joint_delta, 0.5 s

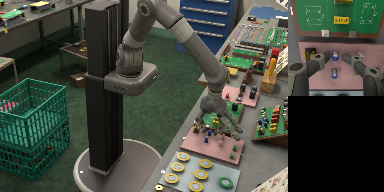R joints 45 31 31 106 -35 54 -18, 564 -180 44, 3 0 -100, 100 1 3, 26, tips 0 -26 176, 30 125 157, 0 23 178, -30 124 157. Torso joints 655. Base. Camera 777 -1396 881, -36 79 -49, 90 43 3

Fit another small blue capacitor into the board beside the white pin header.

R500500500500500500500486t500508500i500500499m500493501r500501499
